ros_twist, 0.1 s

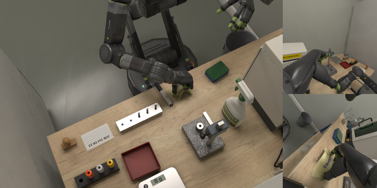R 477 -159 14, 34 3 -94, -7 100 1, 50, tips 14 -3 125, 14 80 125, 6 43 73, -10 40 65, -22 39 59. L 422 15 354, 9 -78 -62, -91 20 -38, 96, tips 15 12 123, 21 -106 124, 4 -106 125, -13 -107 122, -28 -104 102. Camera 955 -555 1284, -39 15 -91, 44 90 -4

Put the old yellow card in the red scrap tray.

right_twist: {linear: {x: -0.004, y: -0.008, z: 0.002}, angular: {x: 0.00, y: 0.00, z: 0.00}}
right_gripper: {position: 0.000}
right_thumb: {thumb_x: 0.002, thumb_y: 0.097, thumb_z: -0.030}
right_index: {index_x: 0.009, index_y: -0.077, index_z: -0.034}
right_middle: {middle_x: 0.000, middle_y: 0.000, middle_z: 0.000}
right_ring: {ring_x: 0.000, ring_y: 0.000, ring_z: 0.000}
right_little: {little_x: 0.000, little_y: 0.000, little_z: 0.000}
left_twist: {linear: {x: -0.004, y: -0.004, z: 0.001}, angular: {x: 0.00, y: 0.00, z: 0.00}}
left_gripper: {position: 0.096}
left_thumb: {thumb_x: 0.000, thumb_y: 0.000, thumb_z: 0.000}
left_index: {index_x: 0.000, index_y: 0.000, index_z: 0.000}
left_middle: {middle_x: 0.000, middle_y: 0.000, middle_z: 0.000}
left_ring: {ring_x: 0.000, ring_y: 0.000, ring_z: 0.000}
left_little: {little_x: 0.000, little_y: 0.000, little_z: 0.000}
